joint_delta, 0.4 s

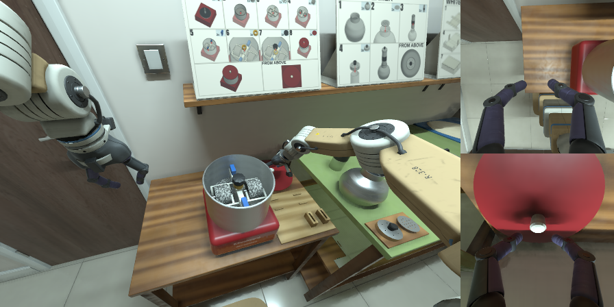R joints 91 30 -126 53 -32 3 35, 628 -379 66, 50 0 -87, 0 100 0, 50, tips 0 -33 146, 0 33 147. L joints 143 14 -121 106 -62 28 -90, 420 163 326, 24 2 -97, 3 -100 -2, 35, tips 0 26 146, 0 -26 147. Torso joints 434. Base. Head -14 38. Camera 112 -22 615, 76 -19 -62, -24 -97 0

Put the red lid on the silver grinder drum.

R488494501487507501499501t500500500i500501500 L500500500500500500500501i500500500 E500500
